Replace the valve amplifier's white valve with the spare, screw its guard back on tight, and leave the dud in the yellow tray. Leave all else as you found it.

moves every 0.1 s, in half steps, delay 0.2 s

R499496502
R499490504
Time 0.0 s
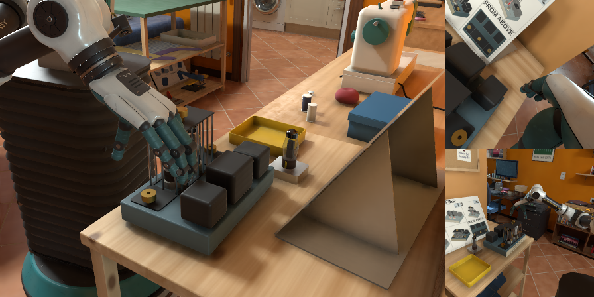C528 R475575381500600500595500468096t515488623i521606624m504606625r487607622l472604602e383558415

R499478504e503490503
R497460503499500497500e506482507
R497444501e514476509
R499440504e524480511
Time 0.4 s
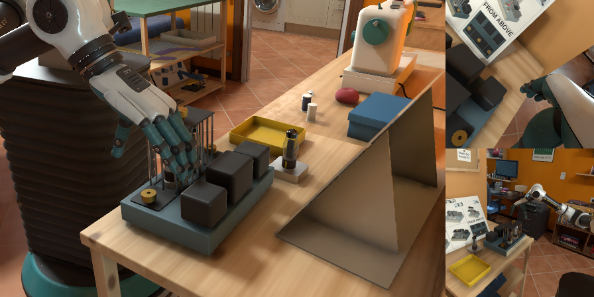C528 R475573381500600500595500468096t515488623i521606624m504606625r487607622l472604602e383558415

R499444504e524476511
R499454504e517476511
R499462502e514474509
R499454502e516472510
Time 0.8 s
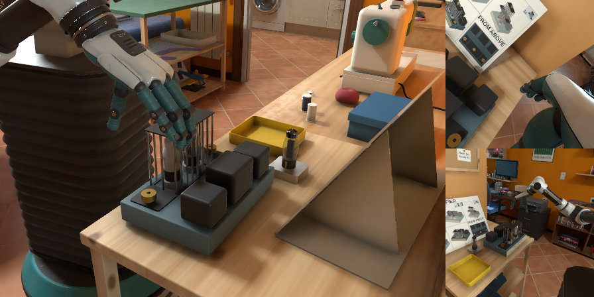C528 R475562381501600500595499468096t515488623i521606624m504606625r487607622l472604602e387552417

R499458504e514470509
R500460504e512470509
R499460502e512468509
R499460502e510468508
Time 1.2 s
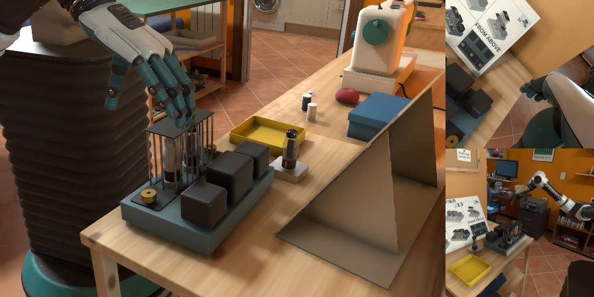C528 R475554381501600500595499468096t515488623i521606624m504606625r487607622l472604602e390547419

R499462502499500502500e510466508
R500466504e505466508
R500476504e502472507
hold
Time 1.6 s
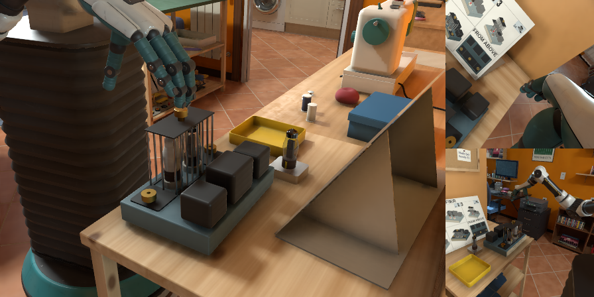C528 R475547381500600500595500468096t515488623i521606624m504606625r487607622l472604602e392541421

hold
hold
hold
R499492502
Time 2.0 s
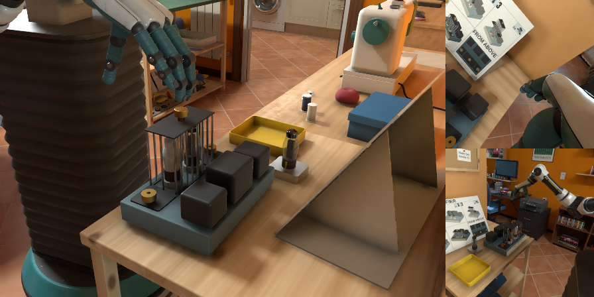C528 R475545381500600500595500468096t515488623i521606624m504606625r487607622l472604602e392538422

hold
Ri499500500m500496500
Ri497500500m500476497r500484501l500495502
Ri496500500m501449480r500456492l502471507
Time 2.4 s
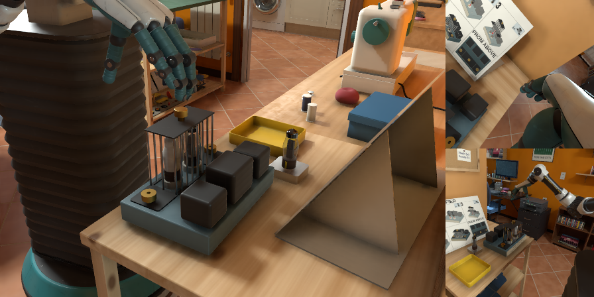C528 R475545381500600500595500468096t515488623i521606624m504606625r487607622l472604602e393538422

Ri495500500m502445456r502438465l506442491
Rm502465456r503452448l507441463
Rm501488473r502478457l505467455
Rm501497492l501493466
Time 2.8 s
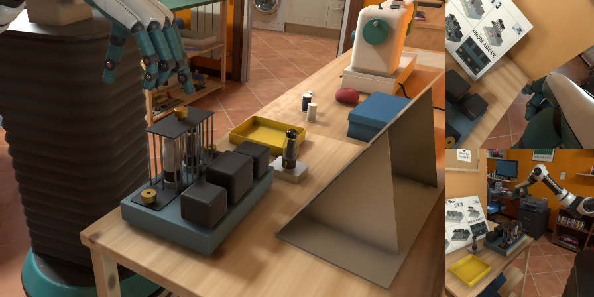C528 R475545381500600500595500468074t515488623i516605624m505549594r488550601l475558604e393538422

Rm500499495r500500495l500500489
Rr500500498l501500496
Rr500500498l500500498
Rl500500498 B499504502
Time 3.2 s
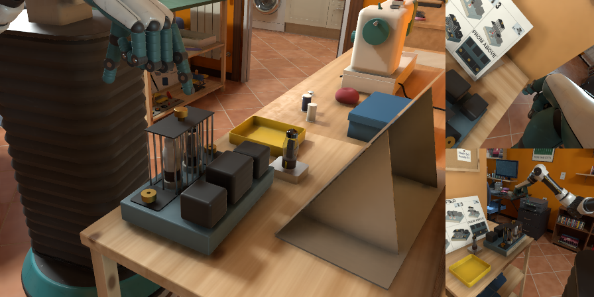C528 R475545381500600500595500468072t515488623i515605624m506543576r490539569l479538562e393538422

Rr500500498l500500499 B496515509
Rr500501499 B491529518
Rr500501499 B488539525
B487542527
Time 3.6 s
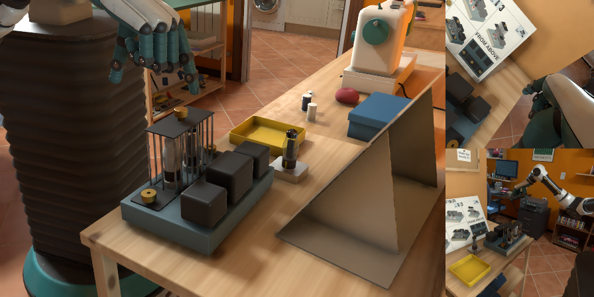C528 R478546385500600501595500469072t515488623i515605624m506544574r490539567l479539560e394538425

B489537523
B492526516
hold
hold
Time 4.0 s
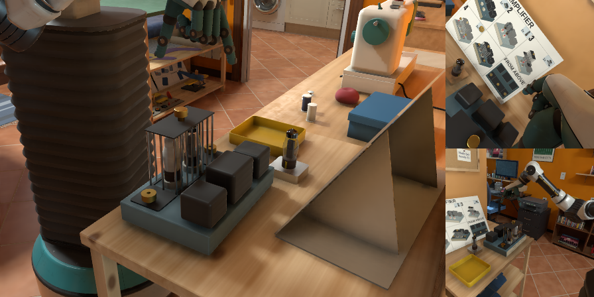C528 R490544413500600499597500477072t515488623i515605624m506544574r490540566l479539560e403538442

hold
hold
hold
hold
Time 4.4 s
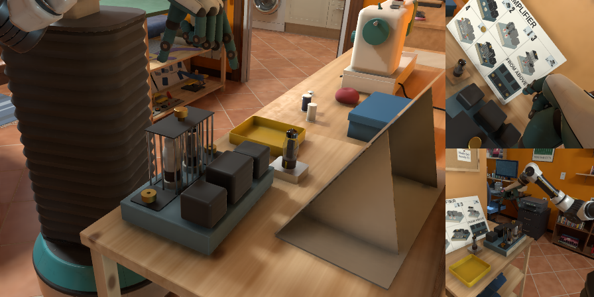C528 R490546410500600500597500477072t515488623i515605624m506544574r490540566l479539560e404537445

hold
hold
hold
hold
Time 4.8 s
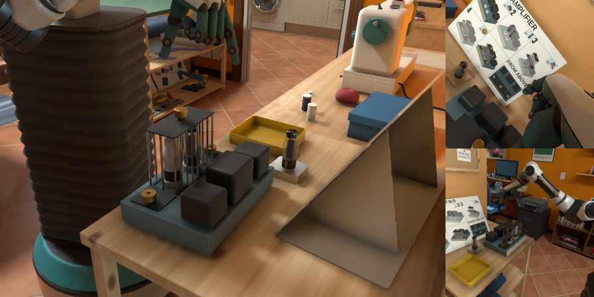C528 R490545413500600500597500477072t515488623i515605624m506544574r490540566l479539560e404538445

hold
hold
hold
hold
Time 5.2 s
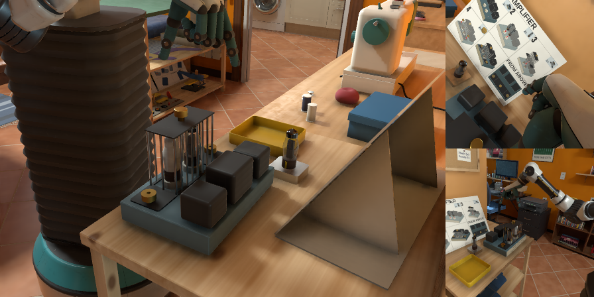C528 R490545412500600500597500477072t515488623i515605624m506544574r490540566l479539560e404538445

hold
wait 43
R508522537485506505500t500508502i500486502
R519548571471510510500t500512502i500483502
R526566591465512513500t500511501i500485501
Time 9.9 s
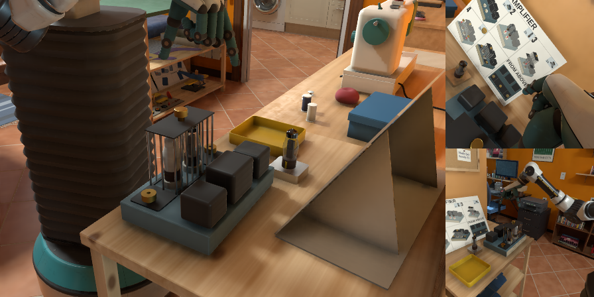C528 R490545412500600499597500476071t515488623i515605624m506544574r490540566l479539560e404538445

R526566586467514514500t500511500i500489500
R522572580469516514500t500509500i500489500
R517578575469516514500t500510500i500489500
R510584565467516515500t500510500i500490500
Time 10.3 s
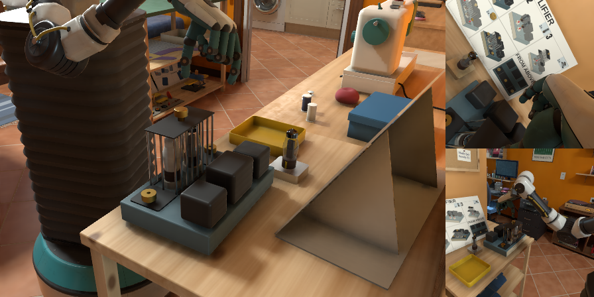C528 R495558427491597477595501468047t515503625i515585626m506544574r490540566l479539560e415557462

R506590560463516518500t500509500i500495500
R498592551459516519500t500509500i500497500
R494594540456514520500t500499499i500497499
R488586526465510515500t500504499i500491498m500500499r500500498l500501499
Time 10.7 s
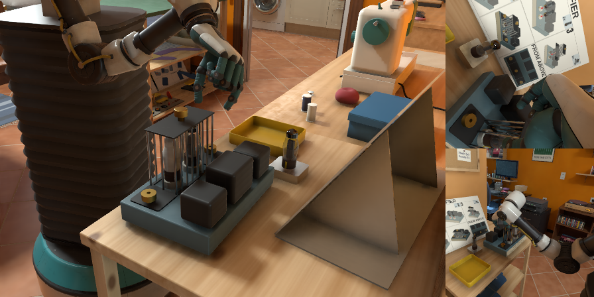C528 R496576439478588458590502457030t515514625i515575626m506543574r490540566l479539560e424572491

R489572513478504509500t500501500i500498500m501500500r500500499
R490542503488500504500t500509499i500494499m500500499r500500499
R495516502t500503500i500504501m500500501r500500501l501500501
hold
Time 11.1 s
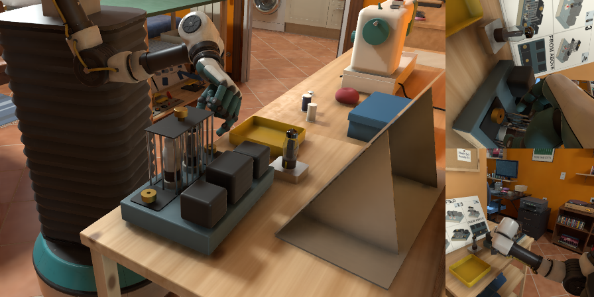C528 R494591442468575442587500451024t515518624i515570625m507543574r490540565l478540559e420578508

hold
hold
hold
R497494503
R497492503
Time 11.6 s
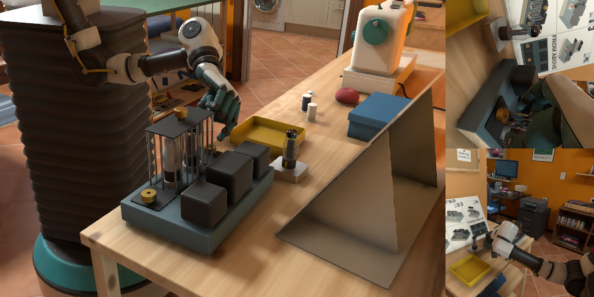C528 R494592442467574441587500451022t515520624i515573625m506543574r490540566l479539560e418579509

hold
hold
R499516487500502500500t500502500i500498500
R496536471502502501500t500504500i500495500
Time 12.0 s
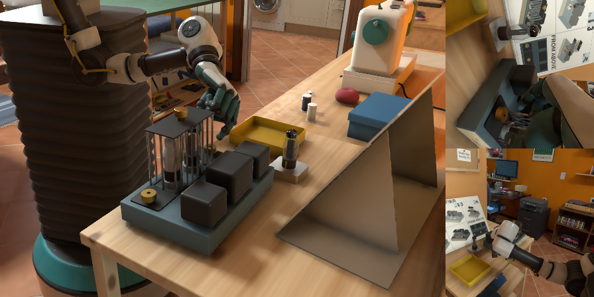C528 R494592442468574441587500451022t515520624i515573625m506543574r490540566l479539560e418579509

R488538468t500504500
R484526486t500504500i500496500
R491510535t500499500i500499500
R507500575t500504500i500494499m500500499r500500499l500500499
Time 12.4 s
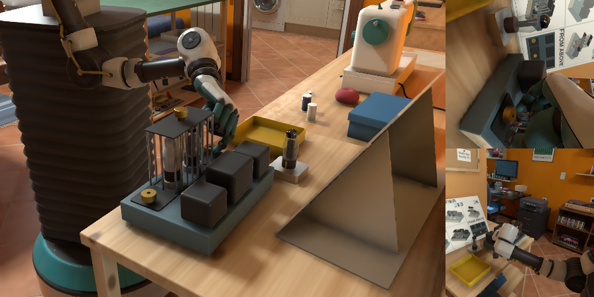C528 R492598437467575442587501451017t515524624i515569626m506543574r490540566l479539560e417579505

R531496556t501510498i502486497m500500497r500500497l500500497
R540496506500500500500t501517496i503473494
R526494441t501515496i502483495m500500497r500500497l501500497
R496498411t499493502i499509502m500500502r500500502l500500502
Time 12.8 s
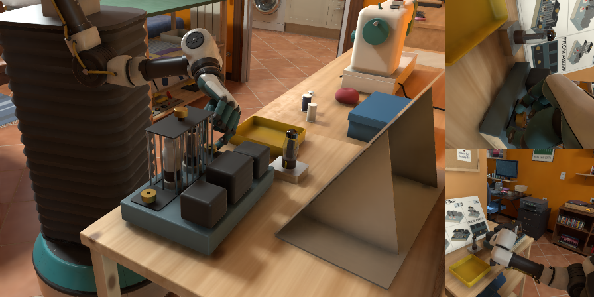C528 R495599446467574442587500451007t516531623i516562624m506543572r490540564l479539558e417580513

R465498440i498515504r500500502l500500502
R445502482t488489504
R451508535t478485505m500500501r500500501l500500501
R474506565t476477507
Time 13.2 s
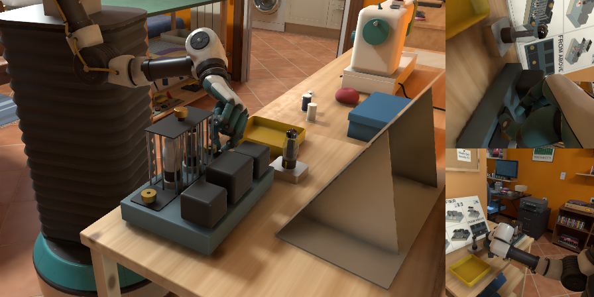C528 R497598439468576443587500451000t535540619i516565625m506543573r490540565l479539559e420577504

R511506545t478477504i500499500
R537502503t495497500i501490499
R530496447t503504500i501491499
R502496420t505507499i500498499
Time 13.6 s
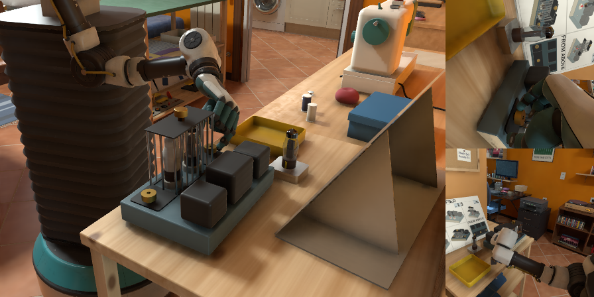C528 R495599445467575443587500450022t510520625i515570626m506543574r490540566l478539559e417580512

R468496448
R455496501t501512498i500502500
R470496564t501508499
R498494593t500502500
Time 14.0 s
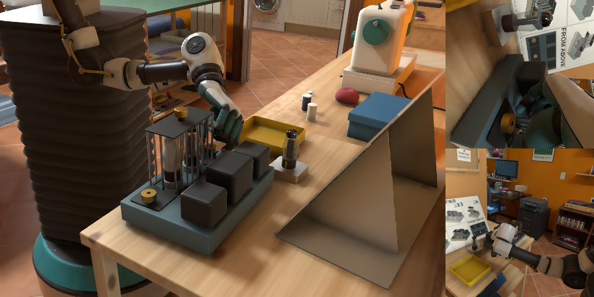C528 R494599434467575442587500451015t515524624i515566625m506543574r490540566l478539559e419578503

R531494560
R543498505i501487499
R528496440t500499500i500495499
R496498411i500499500
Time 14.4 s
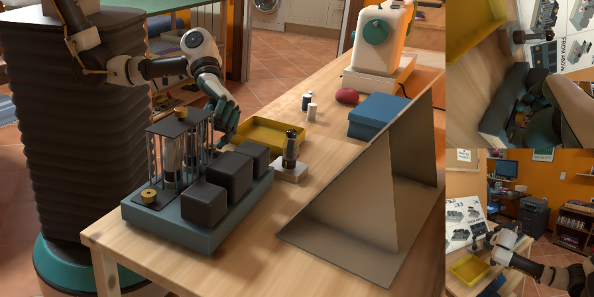C528 R495599446467575442587500451013t515528624i515569625m506543574r490540566l478539559e417580513

R465496445
R453496495t495512499
R471498562t498509499
R500494592t500502500
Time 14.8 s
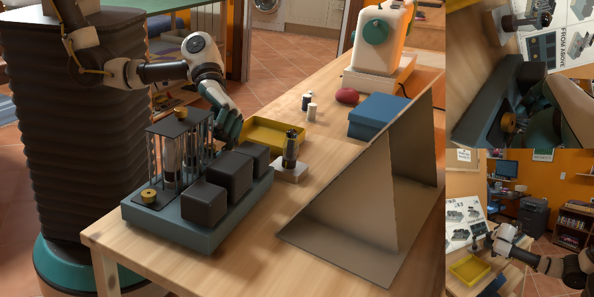C528 R494599434467575443587501450016t516523625i515567625m506543574r490540566l478539559e419578503

R531494560i500499500
R544496508i501487498
R528496442
R496498411i500499500
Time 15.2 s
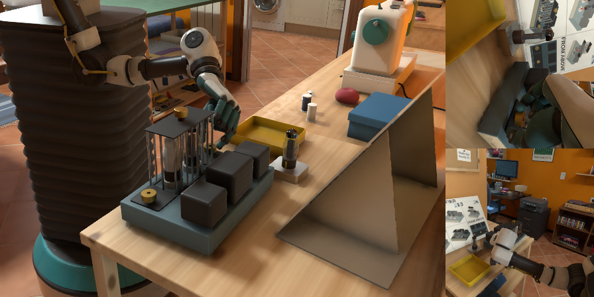C528 R495599446467575442587500451013t515527624i515569626m506543574r490540566l478539559e417580513

R466498443
R453496494t495512498
R471498562t498509499
R500494594t500502500
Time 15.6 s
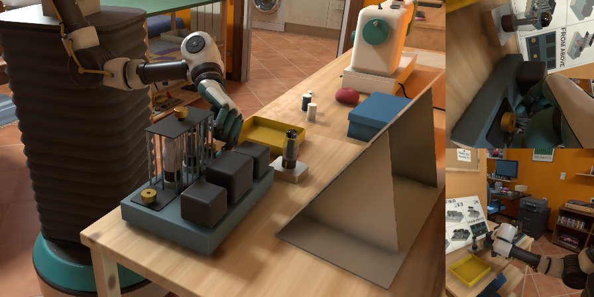C528 R494599434467575443587501450016t516524625i515567626m506543574r490540566l478539559e419578503

R532494563
R544496508t501498500i502487498
R528496440t500499500
R497498409i500499500
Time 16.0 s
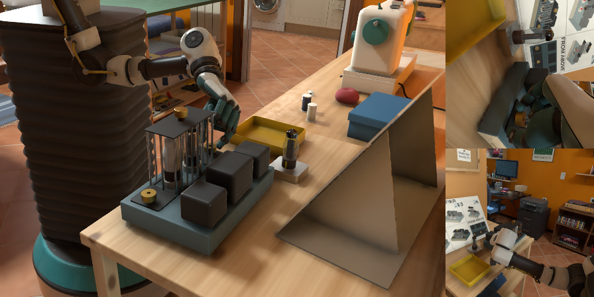C528 R495599446467575442587500451013t515528624i515569626m506543574r490540566l478539559e417580513

R465498445
R453496495t495513498
R471496562t498509499
R500494592t500502500
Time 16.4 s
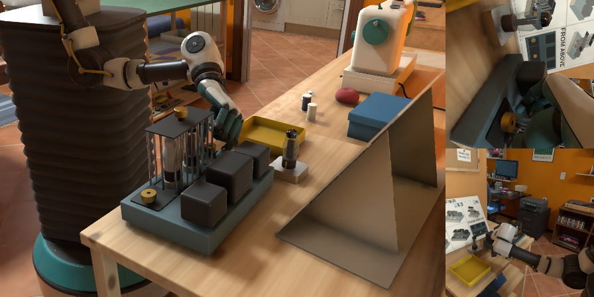C528 R494599434467575443587501450016t515524625i515567626m506543574r490540566l478539559e419578503

R532494563t501499500
R544498508i502487498
R528496442
R497498409i500499500
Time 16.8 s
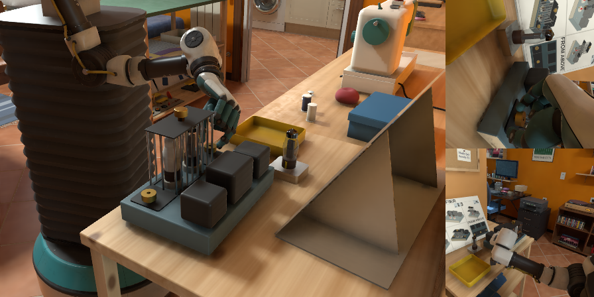C528 R495599446467575442587500451013t515528624i515568626m506543574r490540566l478539559e417580513

R465496445
R455496496t495512499
R471498562t498509499
R500494592t500502500
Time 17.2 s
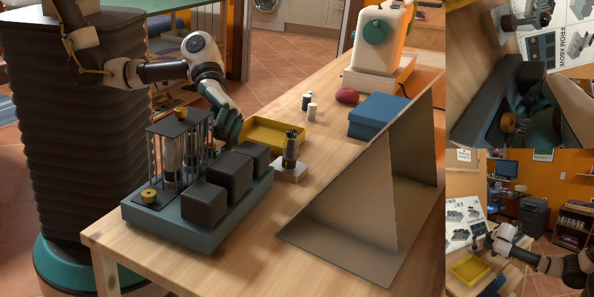C528 R494599434467575443587501450016t516523625i515567626m506543574r490540566l478539559e419578503

R530494562
R544496508i502487498
R528496442i500495499
R498498412i500499500
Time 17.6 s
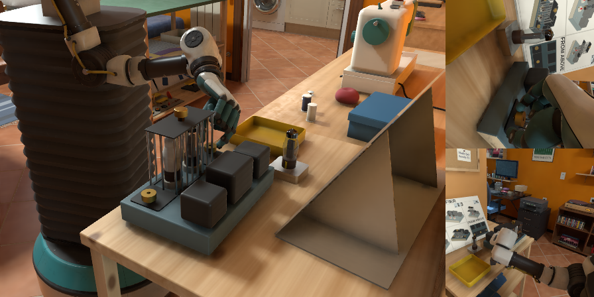C528 R495599446467575442587500451013t515527624i515568626m506543574r490540566l478539559e417580513

R469498446
R458496493t496512498i500501500
R471498521t498510499
R487494517t500502500
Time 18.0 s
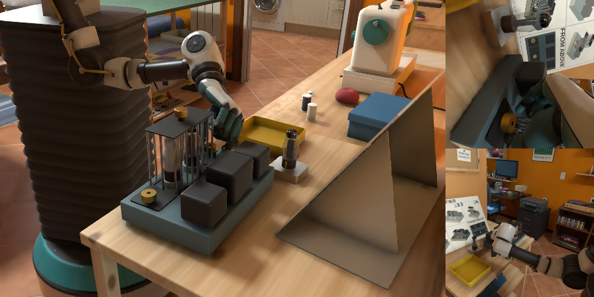C528 R494599435467575443587501450016t515523625i515566626m506543574r490540566l478539559e419578503

hold
hold
Rt500499500
Rt500499500
